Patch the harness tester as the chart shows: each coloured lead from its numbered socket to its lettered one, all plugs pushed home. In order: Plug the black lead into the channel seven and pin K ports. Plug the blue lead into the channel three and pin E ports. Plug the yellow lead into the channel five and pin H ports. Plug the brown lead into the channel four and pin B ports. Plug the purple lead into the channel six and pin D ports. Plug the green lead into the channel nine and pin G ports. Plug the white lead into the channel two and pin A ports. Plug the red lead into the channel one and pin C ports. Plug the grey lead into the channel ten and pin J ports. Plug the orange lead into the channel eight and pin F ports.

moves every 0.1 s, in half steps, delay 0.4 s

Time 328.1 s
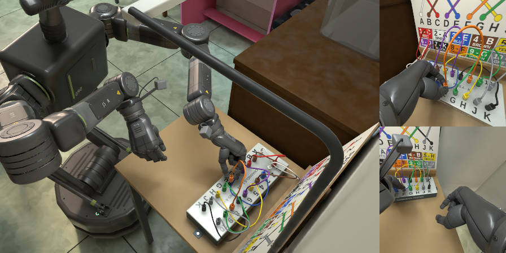C552 R483684372537593506517500401008t515531624i515563625m506544574r490540567l479539560e427615329 L533701364498585448400500504000t514464624i516442626m507455563r490457556l478459551e505658469

L516498493
L516498493
L516498493
L516498490
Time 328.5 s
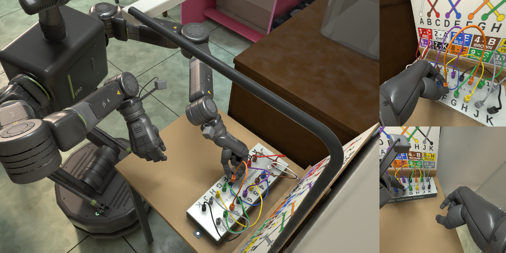C552 R483683372537593506517500401008t515531624i515563625m506544574r490540567l479539560e427615329 L536701363498585448400500504000t514464624i516442626m507455563r490457556l478459551e505657469

L509496489
L500496490
L492498491t502487496i502515495
L489498491t502489497i502513496
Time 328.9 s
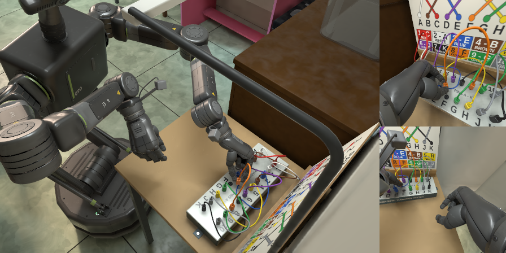C552 R483684372537593506517500401008t515531624i515563625m506544574r490540567l479539560e427615329 L539702362498585448400500504000t514464625i516442626m507455563r490457556l478459551e504658467

L484498500
L480496512
L478494521
L477492525
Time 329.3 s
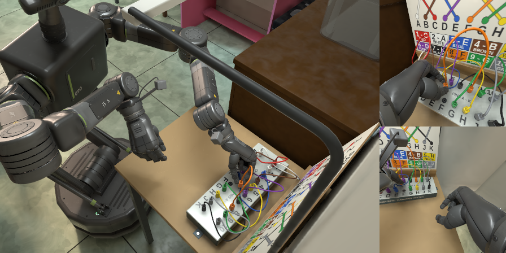C552 R483684372537593506517500401008t515531624i515563625m506544574r490540567l479539560e427615329 L540701359498585448400500504000t514464625i516442626m507455563r490457556l478459551e503658464

L480492522e508492519
L483496515
L491498508
L495498503
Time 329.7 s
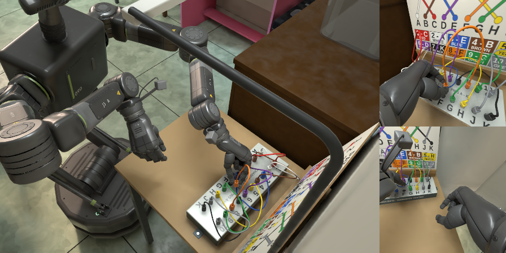C552 R483684372537593507517500401008t515531624i515563625m506544574r490540567l479539560e427615329 L537701360498585448400500504000t514464625i516442627m507455563r490457556l478459551e504658466

hold
hold
hold
L499500502
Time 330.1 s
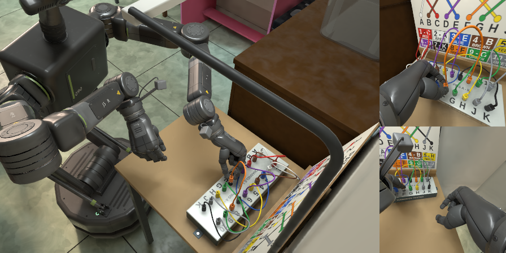C552 R483684372537593506517500401008t515531624i515563625m506544574r490540567l479539560e427615329 L534701363498585448400500504000t514464625i516442627m507455563r490457556l478459551e505657469

L499502502
L499506502
L499506502
L499508502
L499508502
hold
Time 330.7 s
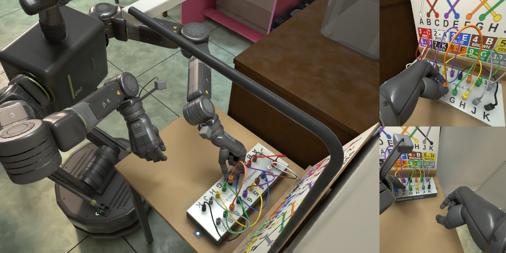C552 R483684372537593506517500401008t515531624i515563625m506544574r490540567l479539560e427615329 L533701363498585448400500504000t514464625i516442627m507455563r490457556l478459551e505657469

hold
L497502503t502486496i503515495
Lt502484495i503517494
Lt502482494i503519493
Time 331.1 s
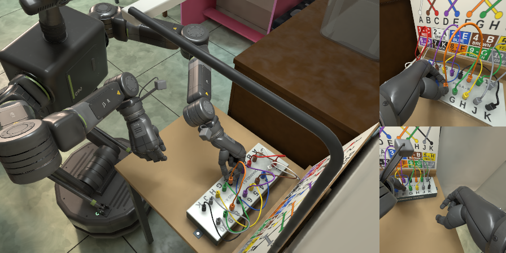C552 R483684372537593506517500401008t515531624i515563625m506544574r490540567l479539560e427615329 L533703363498585448400500504000t514464625i516442627m507455563r490457556l478459551e505658469

Lt503481493i503520492
L499502502t503476491i504525489
L500506503t504472488i505529486
L500512503t504472488i503529485
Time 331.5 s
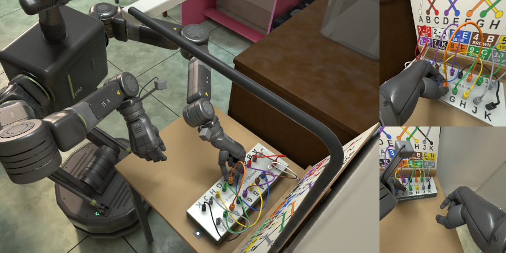C552 R483684372537593506517500401008t515531624i515563625m506544574r490540567l479539560e427615329 L533703363498585448400500504000t514464625i517443627m507455563r490457556l478459551e505659469

L501516506
L499518504
L500520503
L503522500
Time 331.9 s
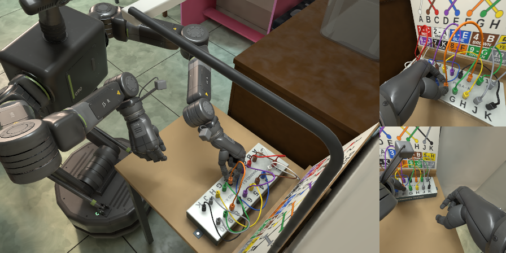C552 R483684372537593506517500401008t515531624i515563625m506544574r490540567l479539560e427615329 L533703363498585448400500504000t514463625i517443627m507455563r490457556l478459551e505659469

L500522497
L497520497
L494516501
L493516502
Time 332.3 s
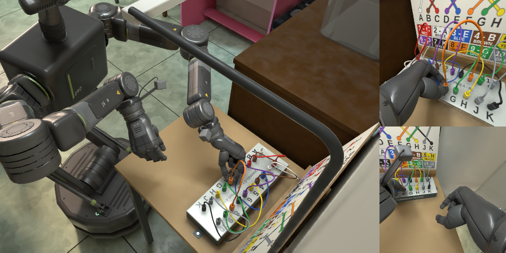C552 R482683372537593506517500401008t515531624i515563625m506544574r490540567l479539560e427615329 L534705364498585447400500504000t514463625i516443626m507455563r490457556l478459551e505660469

L496512505
L497508503
L497500503
L497496503e500490497
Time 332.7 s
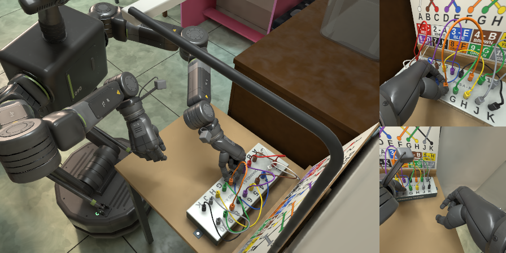C552 R482683372537593506517500402008t515531624i515563625m506544574r490540567l479539560e427616329 L534706363498585447400501504000t515463625i516443626m507455563r490457556l478459551e505661469

L499496502
hold
L497496503t503479492i504522491
Lt502486495i502516494
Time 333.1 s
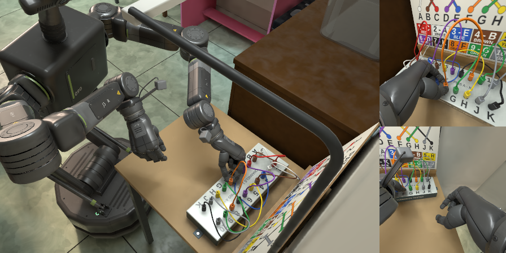C552 R483684372537593506517500401008t515531624i515563625m506544574r490540567l479539560e427616329 L534706364498585448400500504000t515463625i516443626m507455563r490457556l478459551e505661469

Lt502484495i503517494
L497496503500498500500t502487496i503515495m500500501r500500501l500500501
Lt501495498i501506497m500500504r500502503l501501503
L499498502500498500500t501504499i499498498m500501509r500502506l501502507
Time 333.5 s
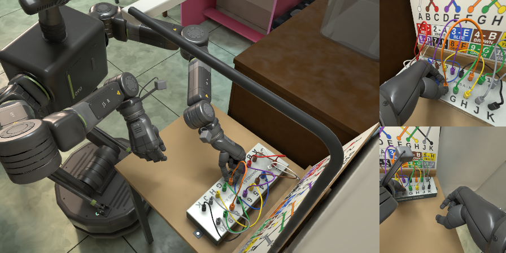C552 R483684372537593506517500401008t515531624i515563625m506544574r490540567l479539560e427615329 L534705364498585448400500504000t514463625i516443626m507455563r490457556l478459551e505659469

Lt501506500i499495499m499501509r500501508l500501504
Lt501506500i499495499r500501506l500501502
Li499495500m500500503r500500504l500500502
L497484507m500500502
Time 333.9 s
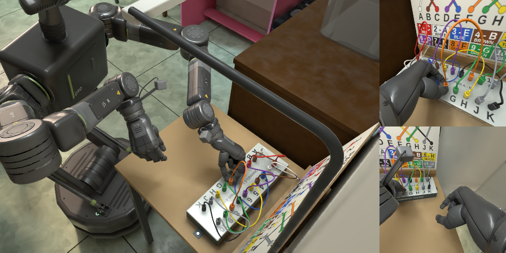C552 R483684372537593506517500401008t515531624i515563625m506544574r490540567l479539560e427615329 L533705364498585448400500503001t514464624i516441626m507455565r490459558l478459553e505659469

L491464514500502500500r500500501
L484434523l501500501
L475410534e509454533
L474406548500502500500i500500501l500500501e510448544
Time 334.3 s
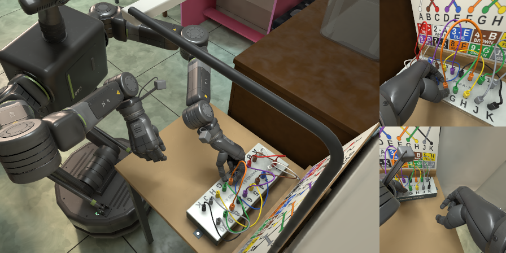C552 R482683372537593506517500401008t515531624i515563625m506544574r490540567l479539560e427615329 L533705364499585448400500503007t515470624i515438625m506456573r490460565l478461557e505659469

L478424562503504500500i500501500e510456554
L488452581507506501500t500499500e509470572
L496478600510508500500e505482592
L500494614511510499500e501492604
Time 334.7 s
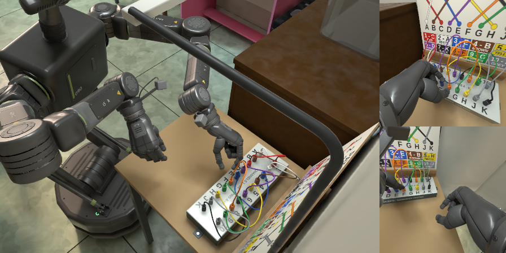C552 R483683372537593506517500402008t515531624i515563625m506544574r490540567l479539560e427615329 L530691369498585448400500504009t515470624i515435625m506456575r490460566l479461559e506653473

L502500618511510499500e494496609
L503500616513510500500e487494608
L503500616513510500500
L500502601511510499500
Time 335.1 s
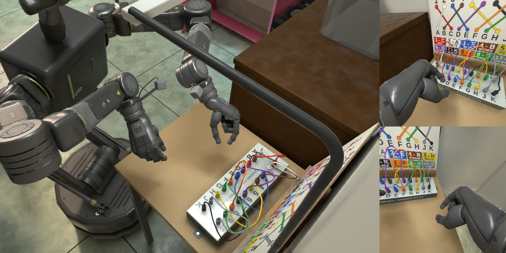C552 R483683372537593507517500402008t515531624i515563625m506544574r490540567l479539560e427615329 L528683383497587451400501507008t515470624i515437625m506456574r490460566l478460559e508646488

L499500577508508499500
L499500546
L499498517
L497498503502500501500
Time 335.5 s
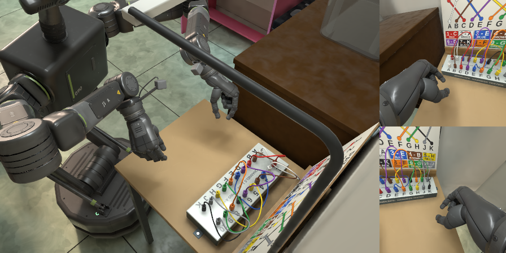C552 R483683372537593506517500402008t515531624i515563625m506544574r490540567l479539560e427615329 L529683410495591460401501514008t515469624i515437625m506456574r490460566l478460559e506645510

hold
hold
hold
hold
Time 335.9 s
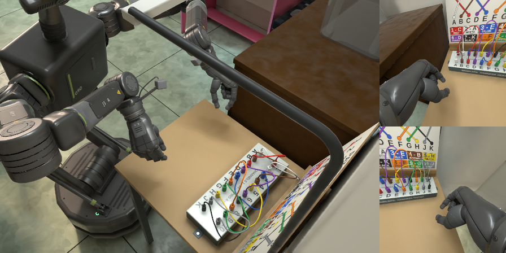C552 R483683372537593506517500401008t515531624i515563625m506544574r490540567l479539560e427615329 L529684419494592462402501517008t515469624i515437625m506456574r490460566l478460559e503646520

hold
hold
hold
hold
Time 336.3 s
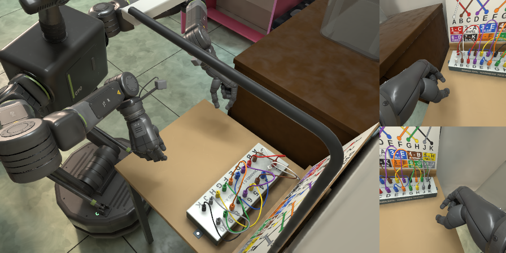C552 R483684372537593506517500401008t515531624i515563625m506544574r490540567l479539560e427615329 L529684419494593463401500517008t515469624i515437625m506456574r490460566l478460559e503646520

hold
hold
hold
hold
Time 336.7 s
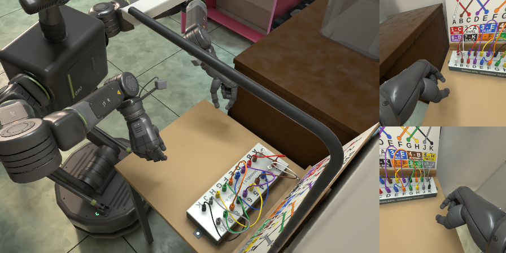C552 R483683372537593506517500401008t515531624i515563625m506544574r490540567l479539560e427615329 L529684419494593463401500517008t515469624i515437625m506456574r490460566l478460559e503646520

done
